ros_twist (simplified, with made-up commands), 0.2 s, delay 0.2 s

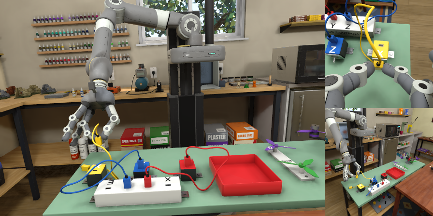R 535 -426 127, 64 3 -77, -3 -100 -6, 11, tips 0 -19 175, 30 95 176, 0 15 177, -30 95 176. Base. Camera 1178 -261 354, -97 8 -23, 10 99 -6

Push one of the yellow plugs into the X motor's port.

twist: {linear: {x: 0.003, y: 0.000, z: -0.003}, angular: {x: 0.00, y: 0.00, z: 0.00}}
gripper: {position: 0.000}
thumb: {thumb_x: 0.000, thumb_y: -0.040, thumb_z: 0.020}
index: {index_x: 0.000, index_y: -0.011, index_z: 0.010}
middle: {middle_x: 0.000, middle_y: 0.055, middle_z: 0.040}
ring: {ring_x: 0.000, ring_y: -0.020, ring_z: 0.005}
cmd_vel: {linear: {x: 0.000, y: 0.000}, angular: {z: 0.00}}
